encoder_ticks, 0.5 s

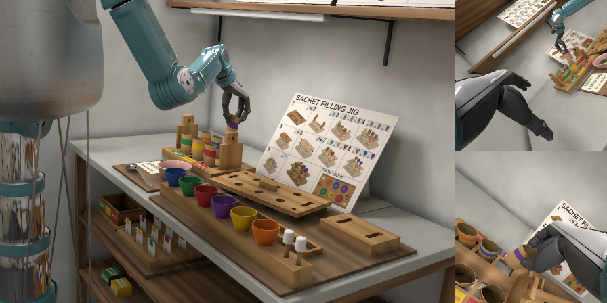R joints 10 25 5 98 7 -76 40, 471 -429 186, 6 8 -99, 77 -64 -1, 18, tips 15 31 124, 21 63 126, 4 64 125. L joints 17 32 -28 98 81 -41 -50, 464 101 231, 27 -44 -86, -45 73 -51, 96, tips 15 12 123, 21 -106 124, 4 -106 125. Torso joints 522. Base. Camera -1029 -821 495, 93 25 -26, 28 -96 7
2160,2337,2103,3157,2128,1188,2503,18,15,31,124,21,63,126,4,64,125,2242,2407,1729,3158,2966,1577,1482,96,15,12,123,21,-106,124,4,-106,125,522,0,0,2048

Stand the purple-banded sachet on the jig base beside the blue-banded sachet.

2146,2314,2093,3072,2101,1295,2508,2,16,36,123,21,58,124,4,62,125,2243,2407,1729,3157,2967,1576,1481,96,15,12,123,21,-106,124,4,-106,125,522,0,0,2048
